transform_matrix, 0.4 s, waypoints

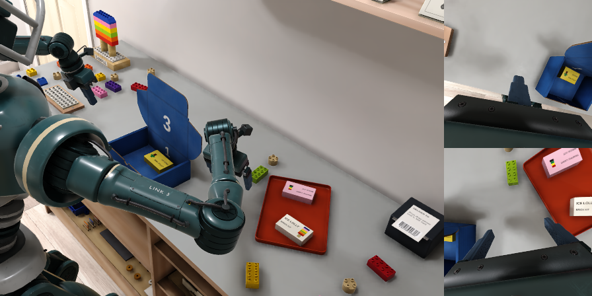R 463 -325 113, 35 5 -94, 8 -100 -2, 105. L 448 222 148, 25 -17 -95, -3 -99 17, 0. Base. Camera -337 -865 954, 64 46 -61, 60 -80 3
right matrix: 0.934 0.076 0.349 0.463 0.064 -0.997 0.045 -0.325 0.351 -0.020 -0.936 0.113; gripper: 0.105
left matrix: 0.968 -0.028 0.248 0.448 0.015 -0.985 -0.170 0.222 0.249 0.168 -0.954 0.148; gripper: 0.000
base: 0.000 0.000 0.000

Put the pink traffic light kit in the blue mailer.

right matrix: 0.898 0.189 0.397 0.542 0.171 -0.982 0.082 -0.410 0.405 -0.005 -0.914 0.099
left matrix: 0.968 -0.028 0.248 0.448 0.015 -0.985 -0.169 0.222 0.249 0.168 -0.954 0.148
